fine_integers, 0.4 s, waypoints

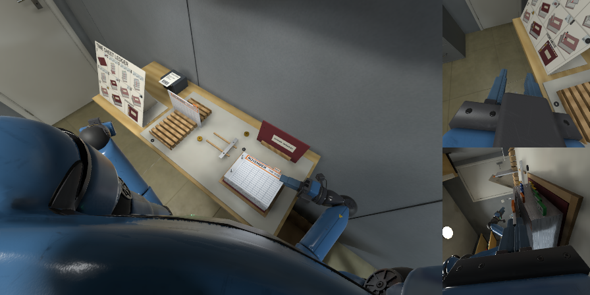R 385 -155 95, 21 97 -10, -4 -9 -99, 4. L 350 601 204, 47 67 -58, 70 -68 -21, 36. Base. Head 17 60. Camera 94 19 741, 48 14 -86, 29 -96 0
38486,-15476,9482,-16622,1905,-1507,414,34957,60082,20368,-22572,-8167,-10201,3633,0,0,0,2905,10415

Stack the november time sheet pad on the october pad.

38462,-15535,9509,-16581,1908,-1498,1714,34960,60089,20357,-22574,-8168,-10201,3633,13,-21,-3,2899,10413
